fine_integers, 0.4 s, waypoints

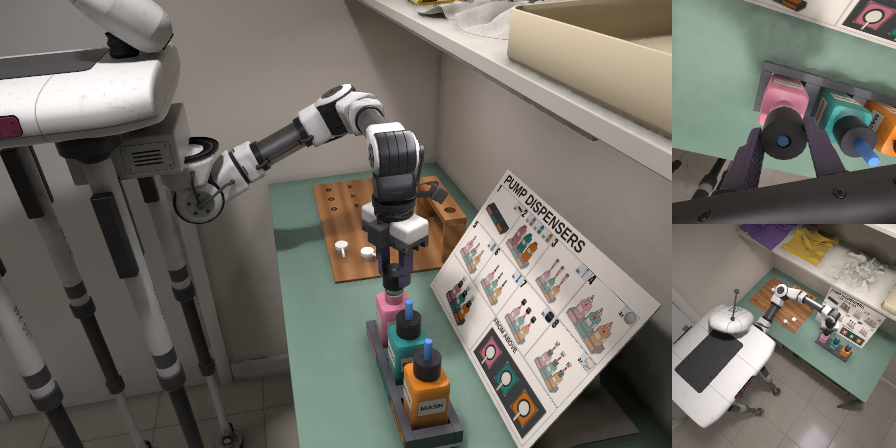R 589 -335 177, 0 0 -100, 48 -88 0, 40. Base. Camera 406 -1012 703, 11 85 -52, 98 -17 -6
58950,-33507,17732,-30452,-7699,23,3997,0,0,0

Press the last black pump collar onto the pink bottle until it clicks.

58939,-33511,16583,-30458,-7693,14,2879,-9,-11,-1
